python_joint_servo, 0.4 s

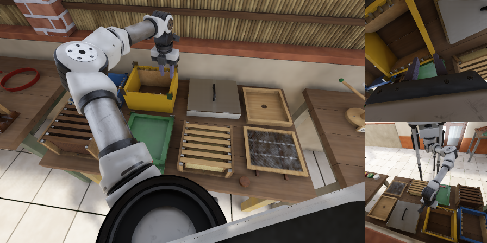R joints -24 105 106 70 70 81 -8, 859 -108 219, -1 0 -100, -56 -83 1, 36. Torso joints 667. Base. Head -15 54. Camera 240 -18 708, 56 -15 -81, -26 -97 0
arm.servo_j([-0.412, 1.831, 1.855, 1.220, 1.219, 1.407, -0.146])
arm.gripper.move(0.036)
torso.move(0.667)
base.move(0.000, 0.000, 0.000)
head.move(-0.259, 0.951)

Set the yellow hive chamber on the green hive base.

arm.servo_j([-0.214, 1.772, 1.890, 0.894, 1.216, 1.451, -0.241])
